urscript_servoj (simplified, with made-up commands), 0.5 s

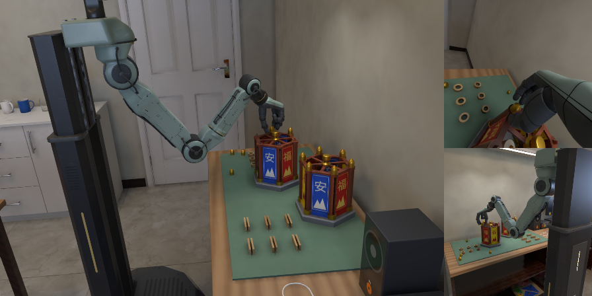R joints -14 29 110 15 -100 -14, 647 216 229, 5 4 -100, 81 59 6, 35, tips 20 29 148, 31 83 150, 8 83 150, -13 48 78. Torso joints 606. Base. Camera 394 -1309 774, 2 93 -38, 100 -5 -7
servoj([-0.2479, 0.4992, 1.9156, 0.2531, -1.7418, -0.2522])
rq_move(178)
set_thumb([0.020, 0.029, 0.148])
set_index([0.031, 0.083, 0.150])
set_middle([0.008, 0.083, 0.150])
set_ring([-0.013, 0.048, 0.078])
set_torso([0.606])
set_base([0.000, 0.000, 0.0000])

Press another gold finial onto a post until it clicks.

servoj([-0.2489, 0.5307, 1.9262, 0.2545, -1.7823, -0.2409])
set_middle([0.008, 0.084, 0.150])
set_ring([-0.013, 0.049, 0.079])
set_base([0.000, 0.000, 0.0006])
